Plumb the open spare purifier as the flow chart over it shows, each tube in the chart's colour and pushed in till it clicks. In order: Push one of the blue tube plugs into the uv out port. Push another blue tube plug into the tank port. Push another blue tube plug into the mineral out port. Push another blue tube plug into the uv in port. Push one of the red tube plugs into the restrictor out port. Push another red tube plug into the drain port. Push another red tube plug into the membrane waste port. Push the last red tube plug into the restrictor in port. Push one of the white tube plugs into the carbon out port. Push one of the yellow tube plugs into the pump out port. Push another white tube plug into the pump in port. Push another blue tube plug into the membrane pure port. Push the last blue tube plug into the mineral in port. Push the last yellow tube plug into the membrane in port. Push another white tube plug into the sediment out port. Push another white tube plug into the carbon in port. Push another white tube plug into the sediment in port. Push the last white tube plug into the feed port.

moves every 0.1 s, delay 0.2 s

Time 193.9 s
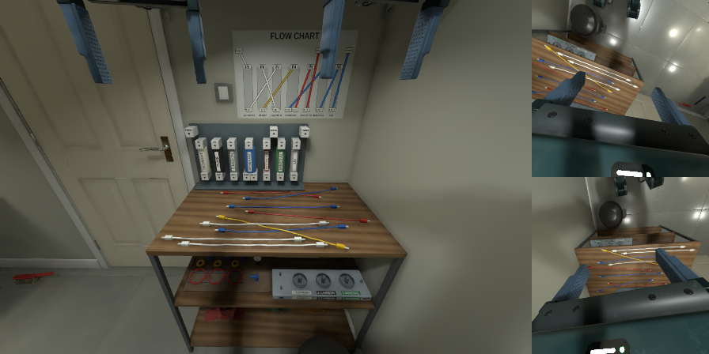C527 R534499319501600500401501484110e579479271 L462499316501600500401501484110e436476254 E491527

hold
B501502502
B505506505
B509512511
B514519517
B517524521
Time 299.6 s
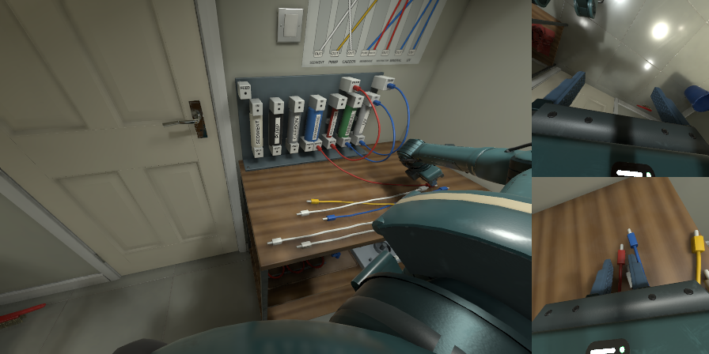C538 R656610382573567514518500402027e611543305 L383566231501600500417501444110e382539161 E466538

R503508500
hold
hold
R500501501500500500473
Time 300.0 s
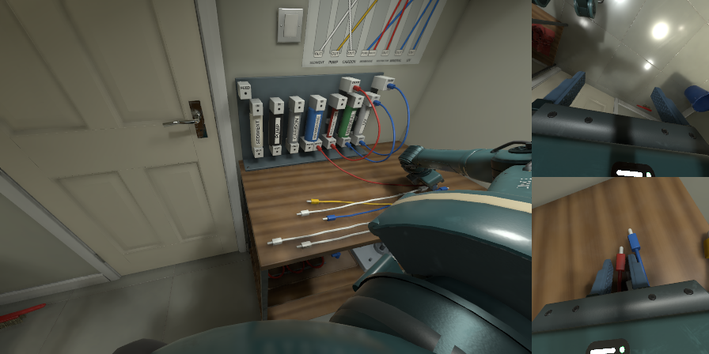C538 R659614382573567514519500402027e609544308 L383566231501600500417501444110e382539162 E466538

hold
hold
hold
hold
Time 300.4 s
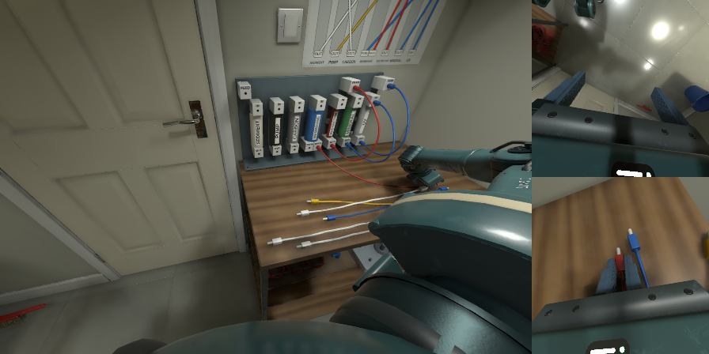C538 R659614382573567514518500402014e608544308 L383566231501600500417501444110e382539162 E466538

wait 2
R496491500
R491481499500498501500
R486474498500493500500e513498477
R481471498500488500500e515499470
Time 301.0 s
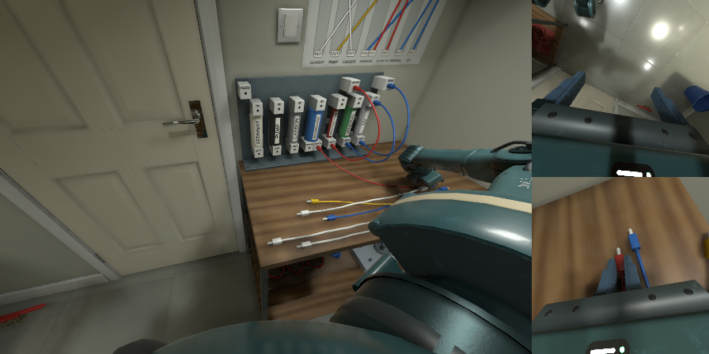C538 R658612382573567514519500402014e610544306 L383566231501600500417501444110e382539161 E466538

R477470498500484500500e516500468
R475471498500483500500e513500470
R473472498500482500500
R472473499500481500500
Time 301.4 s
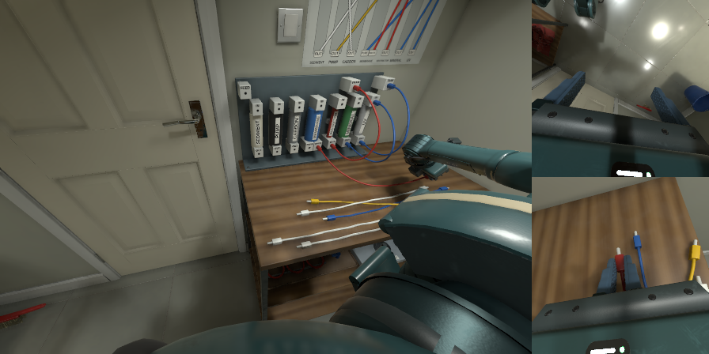C538 R649600382569567528537500407014e617543292 L383566231501600500417501444110e382539161 E466538

R472475499500481500500
R471476498500481500500
R471476498500482500500
R471476499500482500500
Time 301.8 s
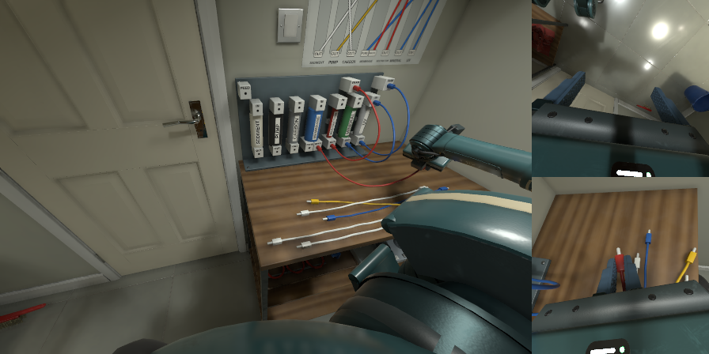C538 R636588381558567546561500421014e620542281 L383566231501600500417501444110e382539161 E466538

R470477499500481500500
R470477498500481500500e502502485
R470477498500481500500e502504488
R469477499500481501500
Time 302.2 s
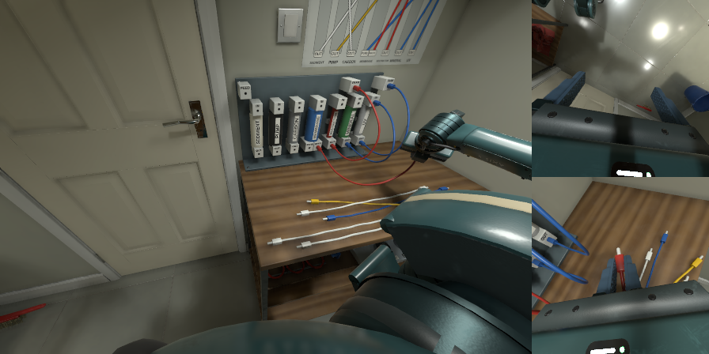C538 R623578380544567560581500441014e621542274 L383566231501600500417501444110e382539161 E466538

R469477500500482500500
R469476501500482500500
R469477501499481500500
R469477501500481500500
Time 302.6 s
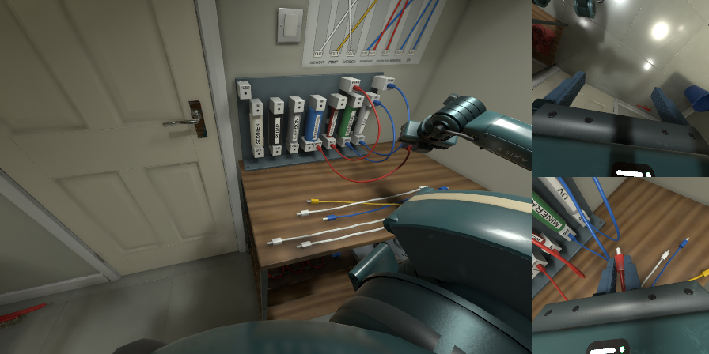C538 R610568379526567570594500465014e621542271 L383566231501600500417501444110e382539161 E466538

R469477503500481500500
R469478505500481501500
R469478508500481501500e498503517
R470480512500482500500e498503523
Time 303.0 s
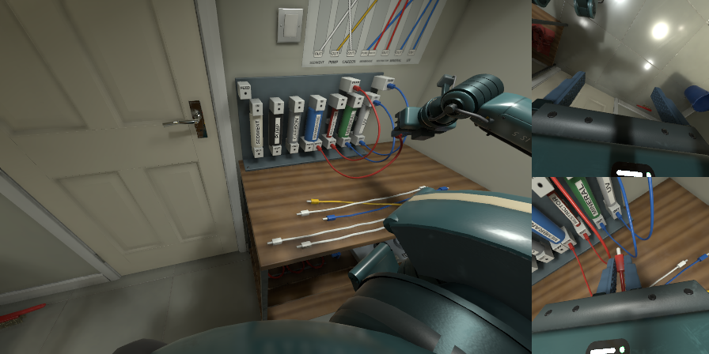C538 R598559380508567573599500489014e621542272 L383566231501600500417501444110e382539162 E466538

R475486524500482500500e495501530
R481494536500484500500
R485500545500491500500
R487503549
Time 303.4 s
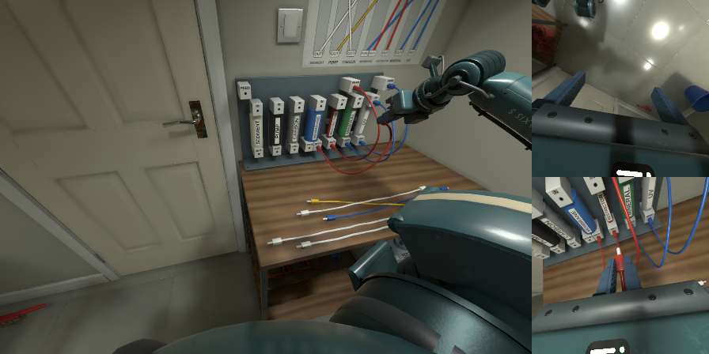C538 R585551388485568572598500520014e619542286 L383566231501600500417501444110e382539162 E466538

R487504552
R489505551
R491504544
R492503537
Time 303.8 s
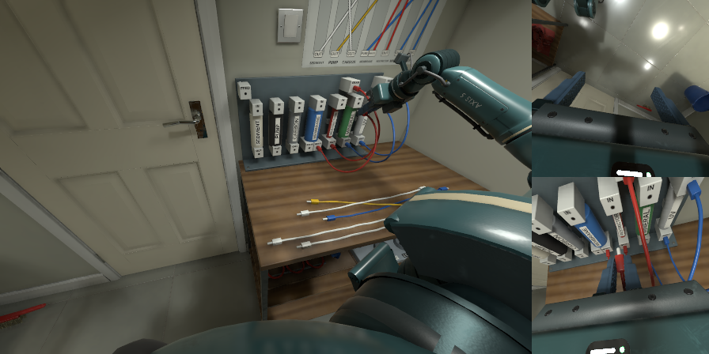C538 R579552409481568571597500525014e610541305 L383566231501600500417501444110e382539161 E466538

R494502528
R496501519
R498500510500500500500
hold
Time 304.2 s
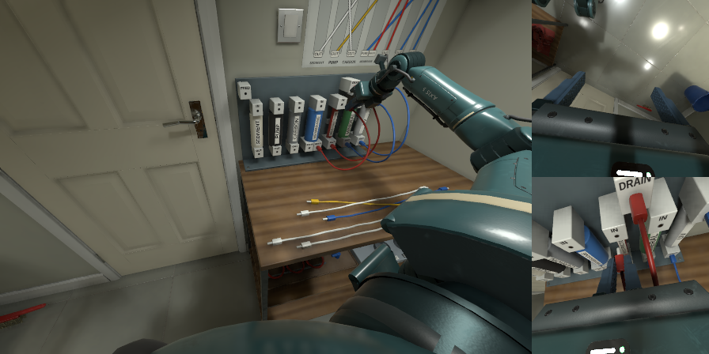C538 R576553423482568571597500525014e604541315 L383566231501600500417501444110e382539161 E466538

hold
hold
hold
hold
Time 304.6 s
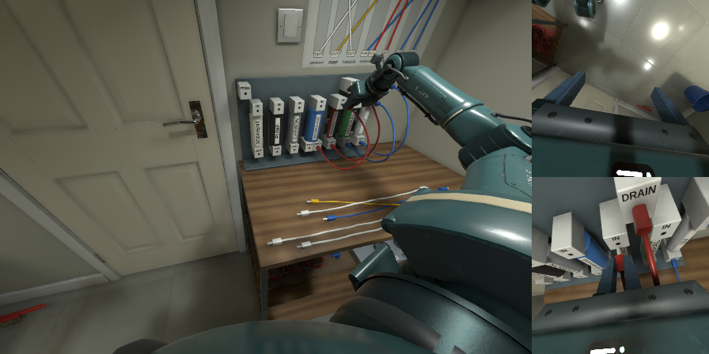C538 R575553425482568571597500525014e602541317 L383566231501600500417501444110e382539161 E466538

R501500500
hold
R501500500
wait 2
R499500501
R499499503501500500500
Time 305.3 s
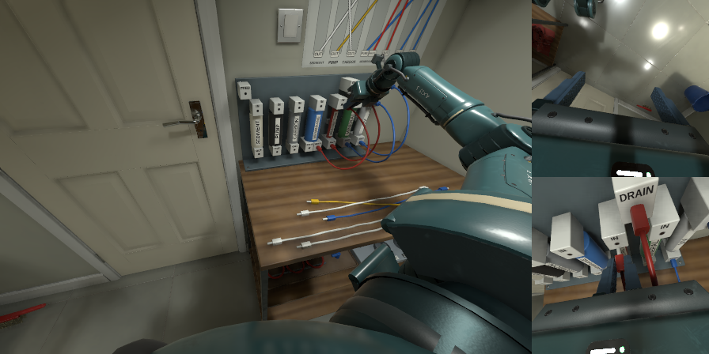C538 R576553425482568571597500525014e602541317 L383566231501600500417501444110e382539161 E466538

R498499506
R498500507
R497500508
R498500509
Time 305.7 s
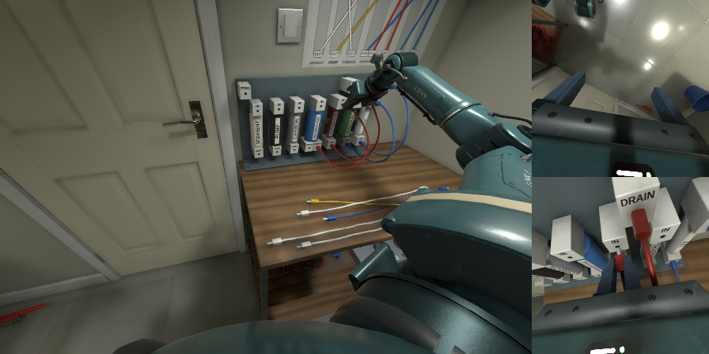C538 R575553427482567572597500525014e601541318 L383566231501600500417501444110e382539161 E466538

R498500506
R499500504501501501500
hold
R500500502501500500500
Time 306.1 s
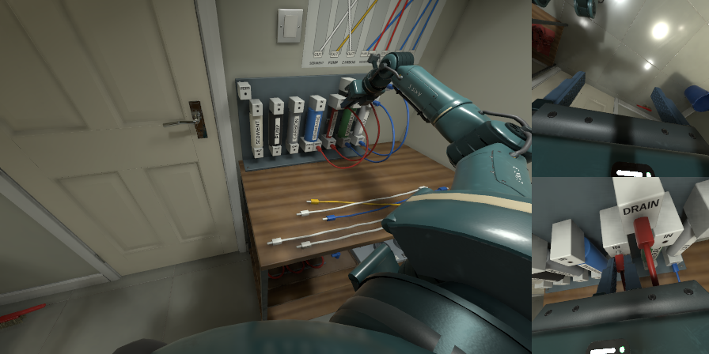C538 R575553429482568571597500525014e598541321 L383566231501600500417501444110e382539162 E466538

hold
hold
R498500507
R497501511
R497501511502501500500
